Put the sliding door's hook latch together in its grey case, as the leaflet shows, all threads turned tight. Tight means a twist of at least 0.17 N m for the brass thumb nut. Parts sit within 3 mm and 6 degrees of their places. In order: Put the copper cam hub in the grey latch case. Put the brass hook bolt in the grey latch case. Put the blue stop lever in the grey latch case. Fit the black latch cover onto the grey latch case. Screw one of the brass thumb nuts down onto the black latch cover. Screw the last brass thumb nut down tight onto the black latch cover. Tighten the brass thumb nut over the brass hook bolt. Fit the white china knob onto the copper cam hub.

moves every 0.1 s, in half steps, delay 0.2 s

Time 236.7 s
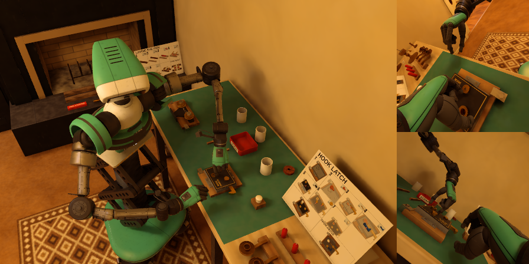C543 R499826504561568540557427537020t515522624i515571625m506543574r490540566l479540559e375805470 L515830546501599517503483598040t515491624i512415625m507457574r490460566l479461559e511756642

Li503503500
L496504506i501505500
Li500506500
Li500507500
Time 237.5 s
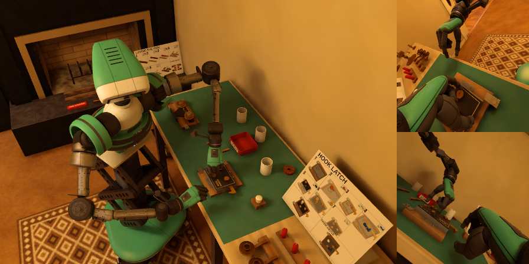C543 R499826504561568540557427537020t515522624i515571625m506543574r490540566l479540559e374805470 L510830547501599517504483598043t515491624i516409625m507457574r490460566l479461559e510756643

L499484498500494500500t501499500i500510500m500500499r500500499l500500499
L502490493497466497500i500510500m500500497r500500497l500500498
L506498487492434494500t500494500i500509500l501500497
L508504485489416493500t500491499i500509499m500500497r500500497
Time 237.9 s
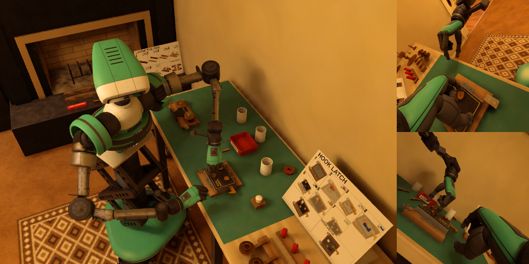C543 R499826504561568540557427537020t515522624i515571625m506543574r490540566l479540559e374805470 L509827547500598517503483598035t515486624i515415626m507457574r490460566l479461559e510755643

L508506485489412493500t500499500i500503500m499500503r500500502l500500502
L507508483489412493500i500501500r500500503e509490465
L507508483489412491500t500498500i500504500m500500502r500500502l500500502
L507508483490412491500t500499500i500502500m500500501r500500501l500500501
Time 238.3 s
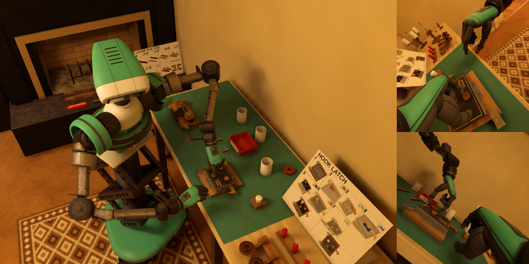C543 R499826504561568540557427537020t515522624i515571625m506543574r490540566l479540559e374805470 L511827544497599510453489588023t515479624i515425625m506457571r490460563l479461557e511755642

L508508485491418492500t500497500i500503500e512498430
L505512490494446496500t500493499i500506499m500500499r500500499l500500499e507496447
L501516496497476499500t499500500i499500500m500499500r500500501l501500500
L498520501i500499500
